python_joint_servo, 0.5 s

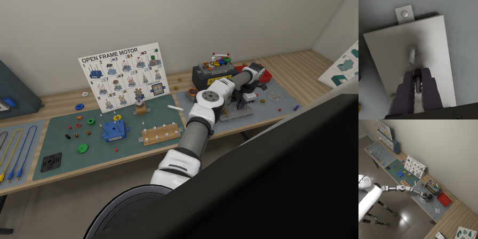R joints 45 83 92 34 91 83 24, 564 -622 45, -1 0 -100, -97 24 1, 12. Torso joints 681. Base. Head -30 52. Camera 234 -37 665, 53 -31 -79, -50 -86 0
arm.servo_j([0.784, 1.445, 1.613, 0.600, 1.595, 1.443, 0.424])
arm.gripper.move(0.012)
torso.move(0.681)
base.move(0.000, 0.000, 0.000)
head.move(-0.528, 0.909)

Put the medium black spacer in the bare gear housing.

arm.servo_j([0.781, 1.445, 1.614, 0.603, 1.596, 1.442, 0.424])
arm.gripper.move(0.027)
